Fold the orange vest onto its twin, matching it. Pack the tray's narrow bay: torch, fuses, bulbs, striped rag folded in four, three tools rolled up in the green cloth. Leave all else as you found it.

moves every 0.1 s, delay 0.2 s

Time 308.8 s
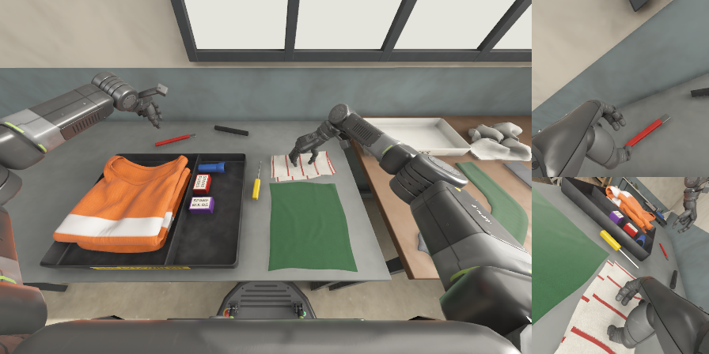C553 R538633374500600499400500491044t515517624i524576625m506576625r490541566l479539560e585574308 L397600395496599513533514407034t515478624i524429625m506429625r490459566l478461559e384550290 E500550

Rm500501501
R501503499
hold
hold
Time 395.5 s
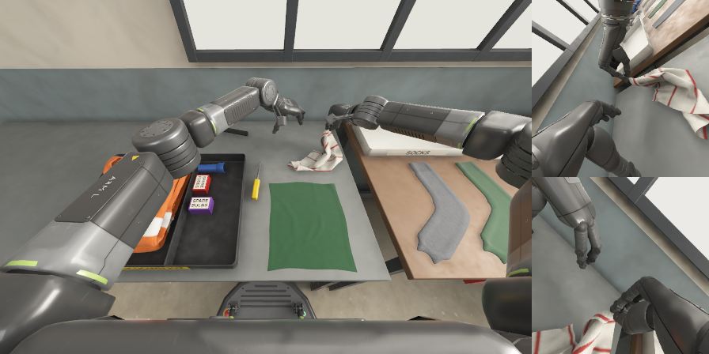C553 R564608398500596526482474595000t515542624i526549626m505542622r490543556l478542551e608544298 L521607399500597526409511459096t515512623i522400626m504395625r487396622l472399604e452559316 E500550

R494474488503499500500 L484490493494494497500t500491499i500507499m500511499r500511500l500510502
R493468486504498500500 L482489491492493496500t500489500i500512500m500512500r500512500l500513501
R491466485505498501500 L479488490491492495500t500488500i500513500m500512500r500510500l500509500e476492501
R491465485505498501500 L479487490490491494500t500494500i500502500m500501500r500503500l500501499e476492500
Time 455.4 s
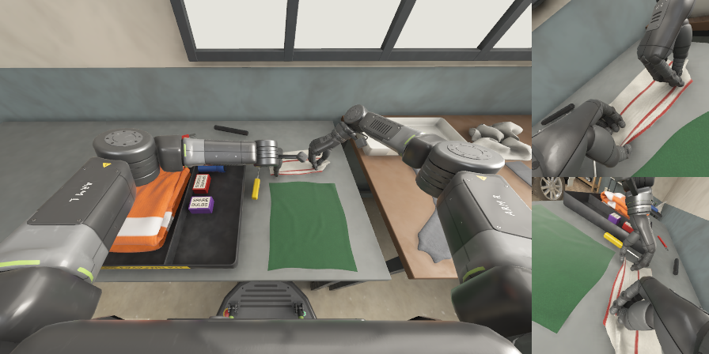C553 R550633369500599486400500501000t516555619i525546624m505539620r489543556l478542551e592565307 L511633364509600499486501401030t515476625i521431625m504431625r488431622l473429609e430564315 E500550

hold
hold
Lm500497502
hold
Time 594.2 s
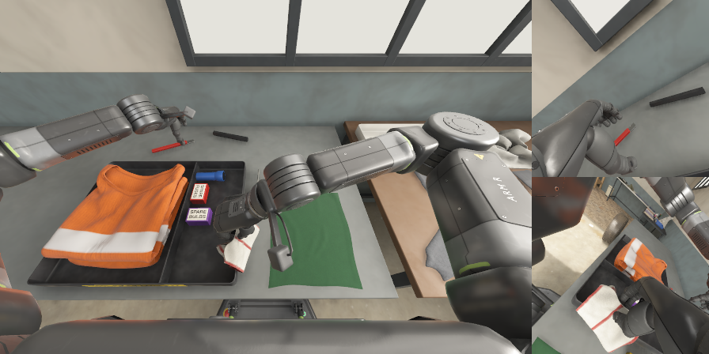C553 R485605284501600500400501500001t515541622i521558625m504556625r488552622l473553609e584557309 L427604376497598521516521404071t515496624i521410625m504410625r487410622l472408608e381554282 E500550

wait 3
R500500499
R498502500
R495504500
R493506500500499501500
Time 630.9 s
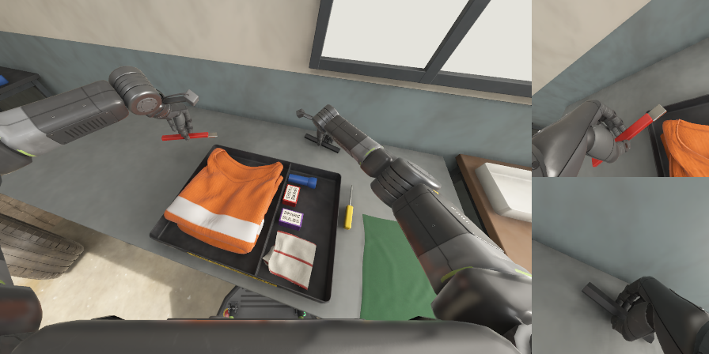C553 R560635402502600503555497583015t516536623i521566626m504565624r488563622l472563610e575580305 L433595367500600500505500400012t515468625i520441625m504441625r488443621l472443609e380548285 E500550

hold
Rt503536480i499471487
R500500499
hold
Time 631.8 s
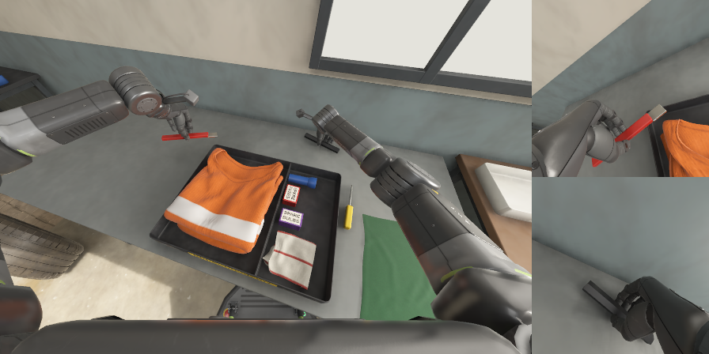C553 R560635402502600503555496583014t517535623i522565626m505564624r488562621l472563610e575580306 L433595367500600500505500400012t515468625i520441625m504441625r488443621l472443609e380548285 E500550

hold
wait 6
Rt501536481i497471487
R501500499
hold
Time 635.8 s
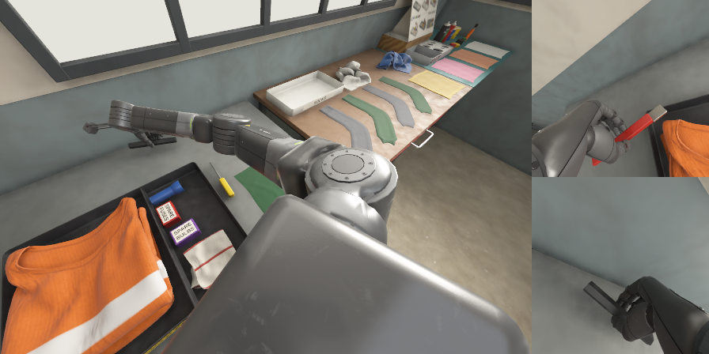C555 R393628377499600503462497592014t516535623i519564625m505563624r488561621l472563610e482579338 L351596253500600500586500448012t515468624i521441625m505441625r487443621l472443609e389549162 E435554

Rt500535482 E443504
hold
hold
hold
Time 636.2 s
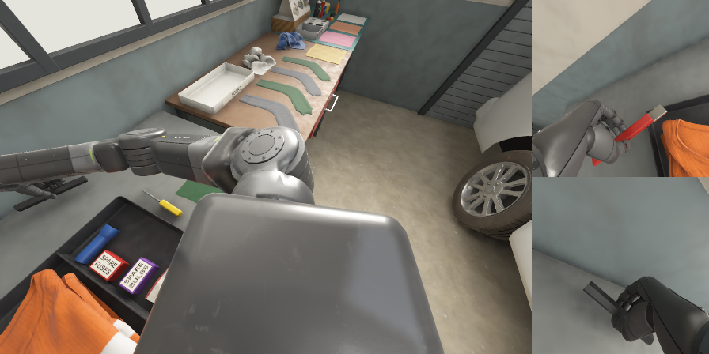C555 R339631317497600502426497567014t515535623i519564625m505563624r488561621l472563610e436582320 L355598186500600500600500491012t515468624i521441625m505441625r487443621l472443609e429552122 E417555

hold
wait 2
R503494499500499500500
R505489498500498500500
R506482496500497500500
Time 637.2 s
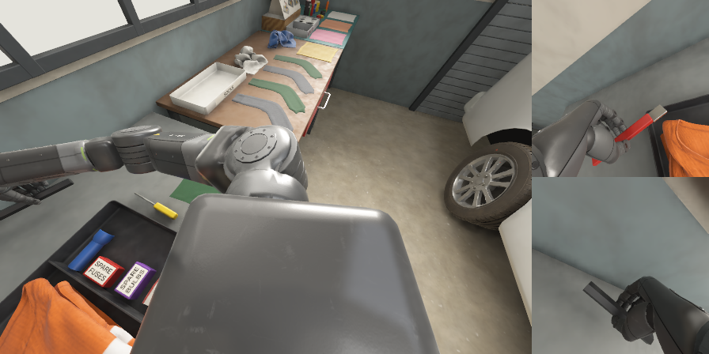C555 R338622309497600502419496559014t515535623i519564625m505563624r488561621l472563610e434579324 L356597183500600500600500494012t515468624i521441625m505441625r487443621l472443609e432550121 E416555

R525486476499486500500e510501517
R526490474499486499500e509501514
R526493474499487498500e509501512
R526495474500487498500
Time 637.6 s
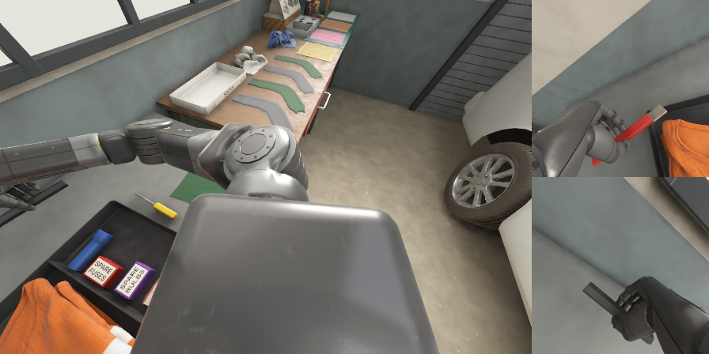C555 R348616300497600501410496543014t515534623i519564625m505563624r488561621l472563610e438580332 L356597183500600500600500494012t515468624i521441625m505441625r487443621l472443609e432550121 E416555

R527495474500487499500 Lt501473490r501504498
R527496474499487499500
R526496474499487499500
R523497477499489499500
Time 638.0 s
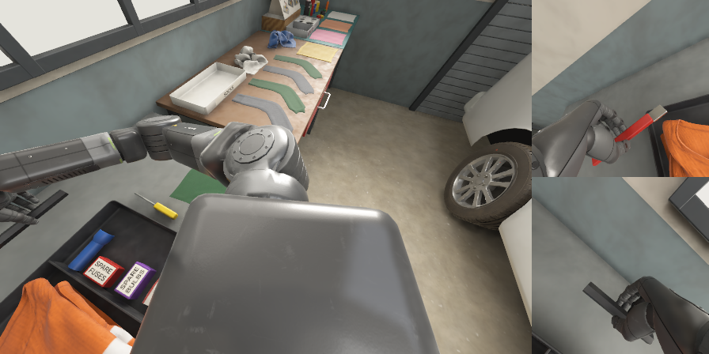C555 R358615290498600501404498526014t515534623i519564625m505563624r488561621l472563610e441582335 L356597183500600500600500494012t515468625i521441625m505441625r488443621l472443609e432550121 E416555

R520498481500491499500
R515499485500493499500
R511499490500495499500 Lt501472489r500503499
R506498495500497499500
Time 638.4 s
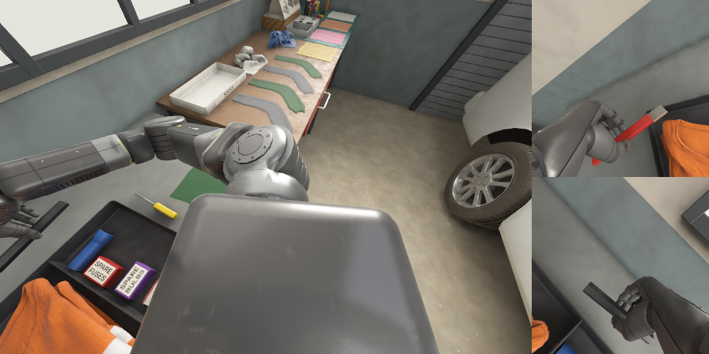C555 R365614282499600500401499514014t515534623i519564625m505563624r488561621l472563610e443583336 L356597183500600500600500494012t515468625i521441625m505441625r488443621l472443609e432550121 E416555

hold
R501498500
hold
hold
E506499
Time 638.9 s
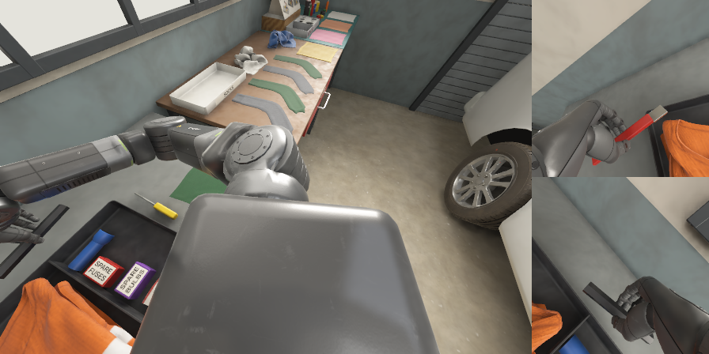C555 R367614280500600500401500511014t515534623i519564625m505563624r488561621l472563610e443583336 L356597183500600500600500494012t515468625i521441625m505441625r488442621l472443609e432550121 E416555

E525499
E553498
E585497
E613496
E636495
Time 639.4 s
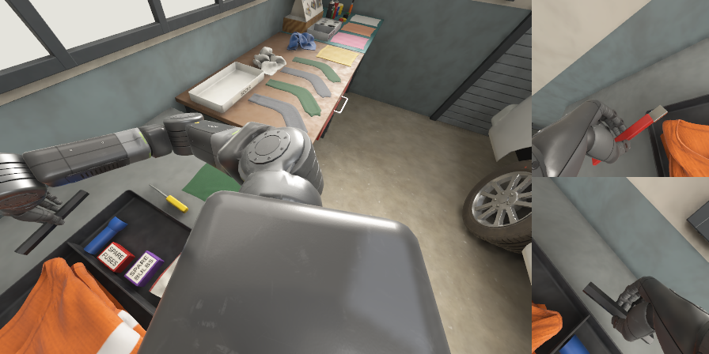C555 R372616289500600500402500519014t515534623i519564625m505563624r488561621l472563610e452584339 L353598194500600500599500486012t515468625i521441625m505441625r488442621l472443609e423552125 E424555

E650495
E657494
E653494
E641495
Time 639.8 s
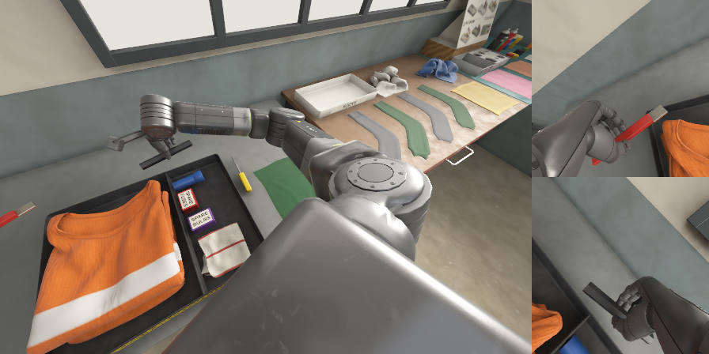C556 R423615345500600500426500567014t515534623i519564625m505563624r488561621l472563610e517583345 L357597273500600500577500437012t515468625i521441625m505441625r488442621l472443609e382551178 E457554

E619496
E591497
E558498
hold
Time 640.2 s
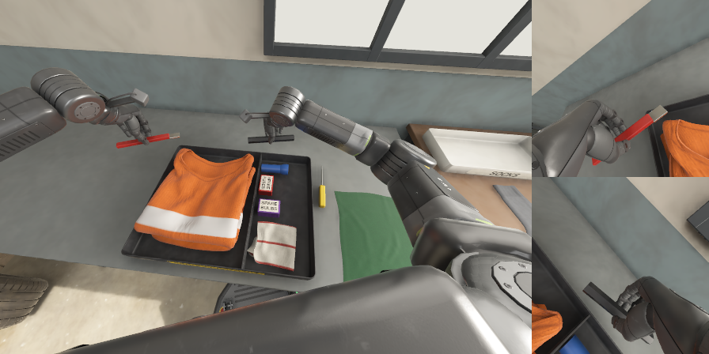C556 R503613372500600500481500598014t515534623i519564625m505563624r488561621l472563610e579582316 L407596354500600500524500403012t515468625i521441625m505441625r488442621l472443609e370549263 E492552

hold
hold
hold
hold
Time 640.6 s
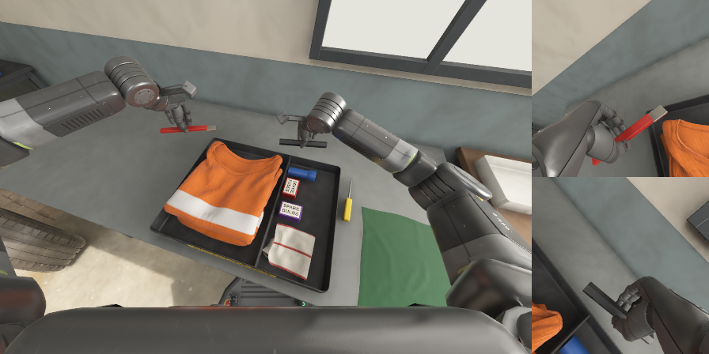C555 R531614367500600500500500600014t515534623i519564625m505563624r488561621l472563610e595583298 L433597368500600500505500400012t515468625i521441625m505441625r488442621l472443609e380550286 E500552

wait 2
B498497498
B493491495
B486483490
B480476485
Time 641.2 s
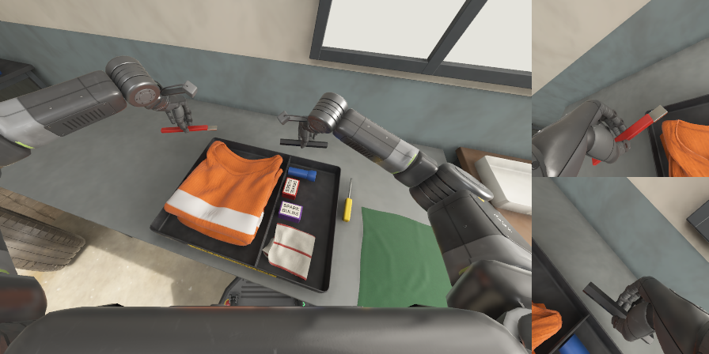C555 R533614366501600500501500600014t515534623i519564625m505563624r488561621l472563610e597583296 L435598368500600499504499400012t515468625i521441625m505441625r488442621l472443609e382550285 E500552

B474469480
Lt502472489m499505498 B469462477
B464457473
B461454471
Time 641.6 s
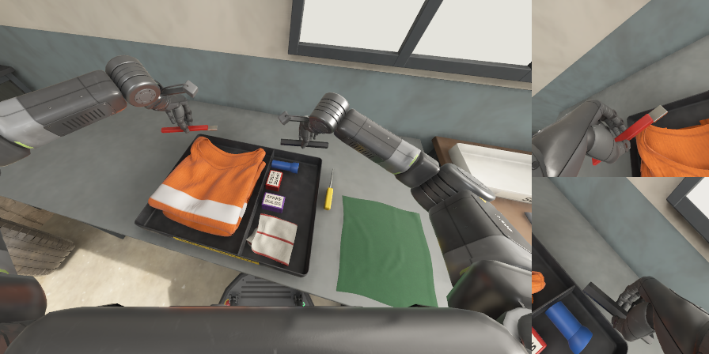C555 R538614363500600500502500600014t515534623i519564625m505563624r488561621l472563610e598582295 L440597366500600500503500400012t515468625i521441625m505441625r488442621l472443609e382550285 E500552

B458450469
B458449469
B457449468
B457450468
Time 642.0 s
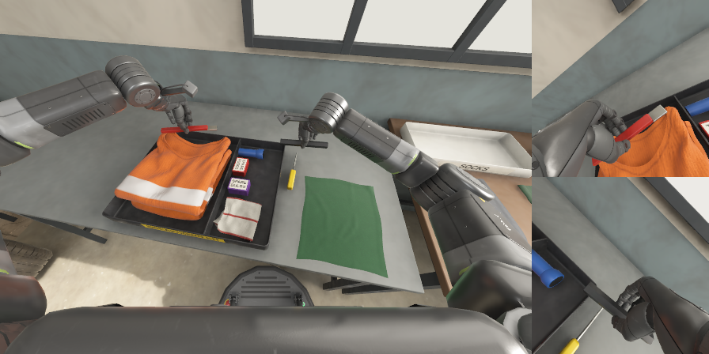C555 R537615367500600500501500600014t515534623i519564625m505563624r488561621l472563610e596583300 L440597369500600500504500400012t515468625i521441625m504441625r488442621l472443609e381551288 E500552

Rt502535483m500489495r500494498 B459452469
B462454471
B466459474
R498499500500500500500 B470464477
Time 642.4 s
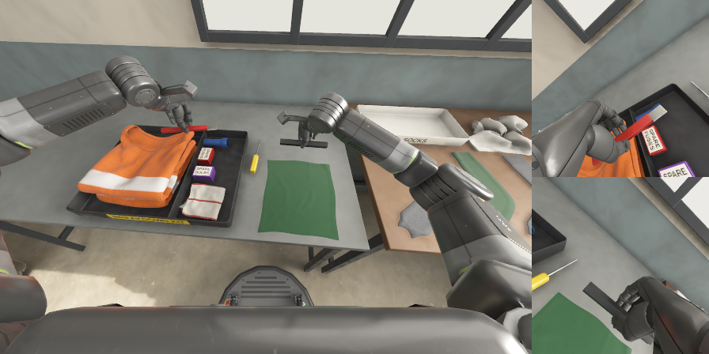C555 R538615364500600500501500600014t515534623i519564625m504563624r487561621l472563610e597584297 L440598366500600500504500400012t515468625i521441625m504441625r488442621l472443609e382552285 E500552

B476471482
B481477486
R498499500 B487485491
B494493495
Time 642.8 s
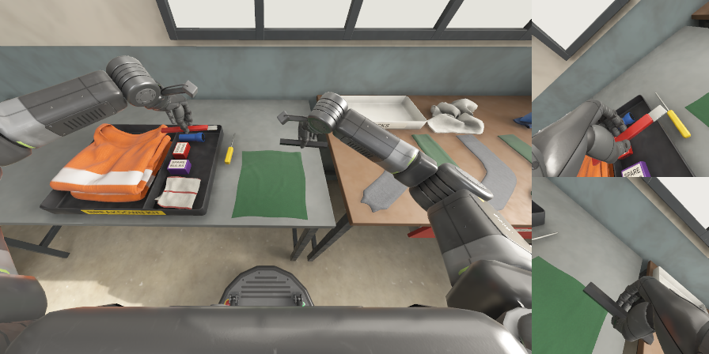C555 R534608368500600500502500600014t515534623i519564625m504563624r487561621l472563610e594576299 L436590371499600500503500400012t515468625i521441625m504441625r488442621l472443609e379544290 E500552

hold
hold
hold
hold
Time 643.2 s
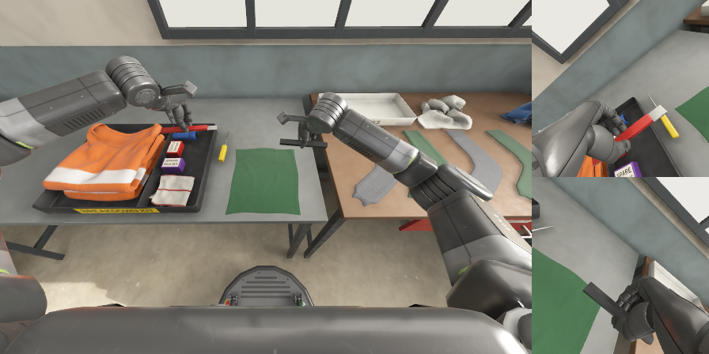C555 R533613368500600500500500600014t515534623i519564625m504563624r487561621l472563610e596582298 L435596368500600500505500400012t515468625i521441625m504441625r488442621l472443609e381549286 E500552

hold
R497498496
R491499496501499500500
R484501494
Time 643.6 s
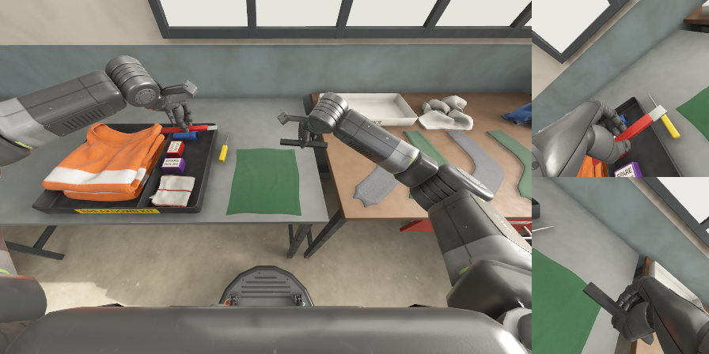C555 R533613366500600500500500600014t515534623i519564625m504563624r487561621l472563610e597582297 L436596367500600500505500400012t515468625i521441625m504441625r488442621l472443609e382549285 E500552

R480502491501499500500
R475504488502498500500
R472505487503498500500
R470509486503497500500
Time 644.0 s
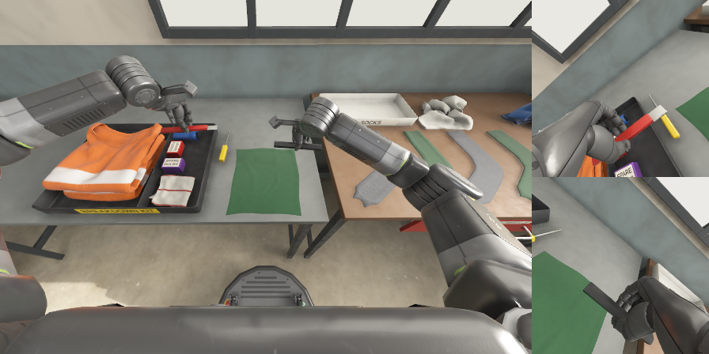C555 R527614364500600501499499600014t515534623i519564625m504563624r487561621l472563610e594583298 L436596368500600500505500400012t515468625i521441625m504441625r488442621l472443609e382549285 E500552

R470511485
R471514486502498501500
R473515486502497501500e485510501
R474518486502497500500e485510500 L501499499
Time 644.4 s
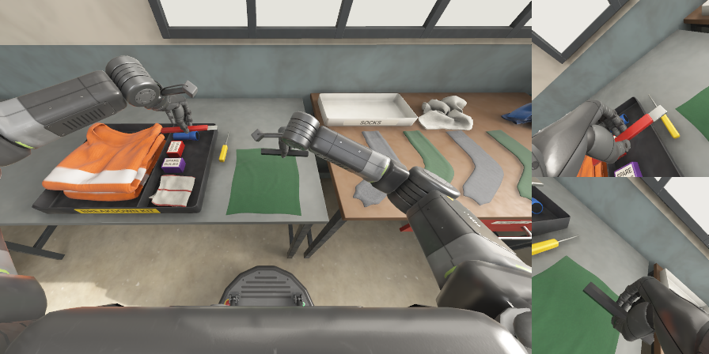C555 R515619359500600505496495600014t515534623i519564625m504563624r487561621l472563610e588587299 L436596368500600500505500400012t515468625i521441625m504441625r488442621l472443609e382549286 E500552

R476519487502498500500e485511499
R481519489502498500500e487512497
R486518491e491511497
R491515493501499501500e494508497
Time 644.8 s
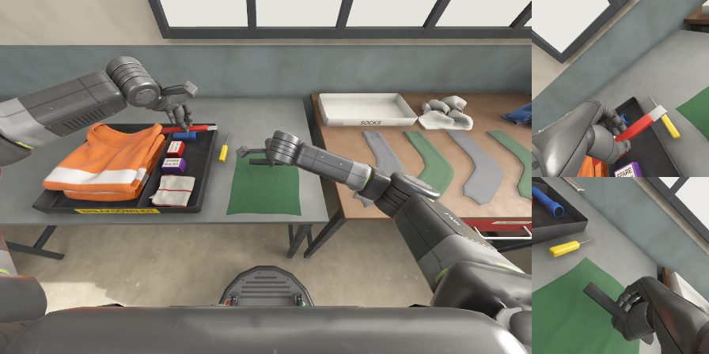C555 R504626354500600507492493599014t515534623i519564625m504563624r487561621l472563610e582592300 L436596368500600500505500400012t515468625i521441625m504441625r488442621l472443609e382549286 E500552

R494510495501499501500
R497505497
hold
hold
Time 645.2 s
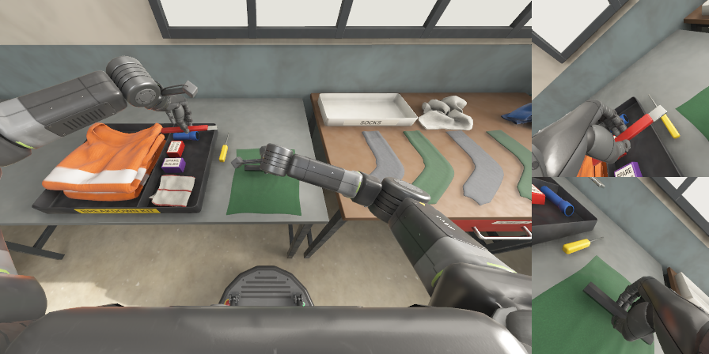C555 R500632352499600509491491599014t515534623i519564625m504563624r487561621l472563610e579595298 L436596368500600500505500400012t515468625i521441625m504441625r488442621l472443609e382549286 E500552

hold
hold
L501498499
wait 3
R501500500
R501502500
R501503499
R501503499
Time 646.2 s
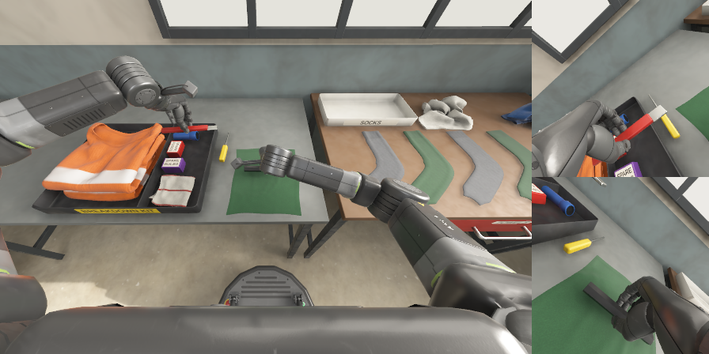C555 R500633352499600509491491599014t515534623i519564625m504563624r487561621l472563610e579596298 L436596368500600500505500400012t515468625i521441625m504441625r488442621l472443609e382549286 E500552

R501503500
R501503500
R501503499
R500503499
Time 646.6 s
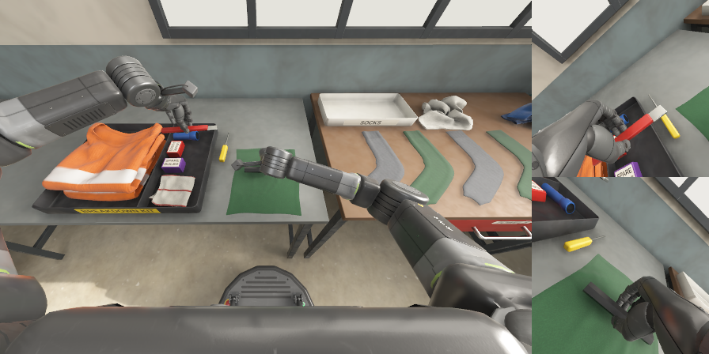C555 R500635353499600509491491599014t515534623i519564625m504563624r487561621l472563610e579596298 L436596368500600500505500400012t515468625i521441625m504441625r488442621l472443609e382549286 E500552

R500503499
R500503499
R501498499
R501498499
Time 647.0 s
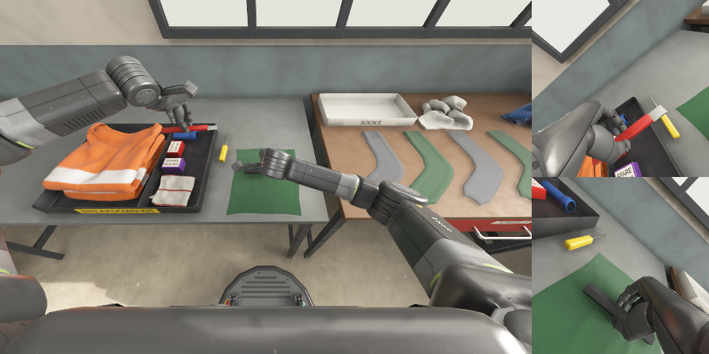C555 R500636353499600509491491599014t515534623i519564625m504563624r487561621l472563610e578597297 L436596368500600500505500400012t515468625i521441625m504441625r488442621l472443609e382549286 E500552

hold
hold
hold
Li499518492m501506497r500503499
R501499499t501533485i501473488m500491496
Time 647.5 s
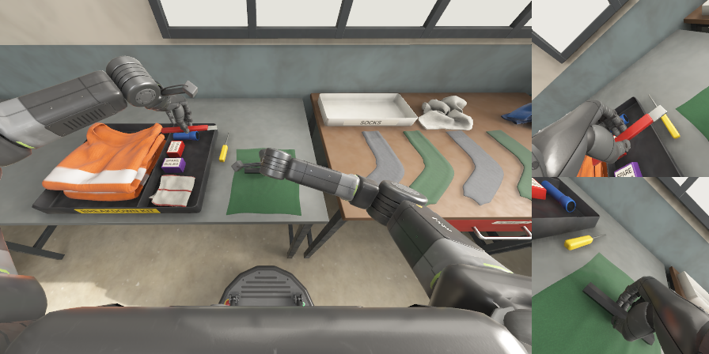C555 R500636353499600509491491599014t515534623i519564625m504563623r487561621l472563610e578597297 L436596368500600500505500400012t515468625i521441625m504441625r488442621l472443609e382549286 E500552

Rt500516495i501488496m500496498r500498499
Rt501500500i500501500m501500500r500501500
Rt500499500m500501500l500501500
Ri500502500m500502500r500502500l500502500
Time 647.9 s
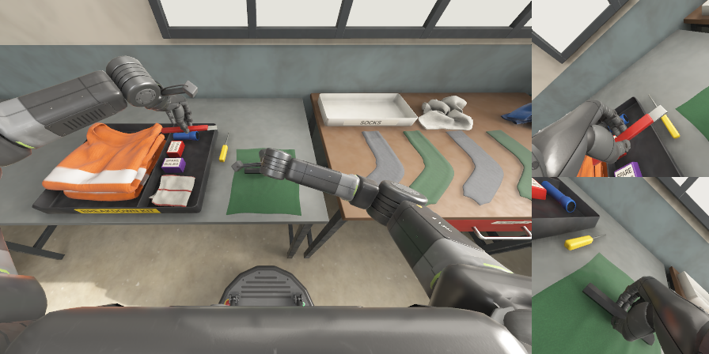C555 R500636353499600509491491599016t515532624i519564625m504563623r487561621l472563610e578597297 L436596368500600500505500400012t515468625i521441625m504441625r487442621l472443609e382549286 E500552

Rt499499499i500502500m500503500r500503500l500503500
Rt500497499i500504500m500504500r500504500l500505500
Rt500489500i501507500m500508501r500509500l501510500
Rt500491501i501505500m500506501l500509500
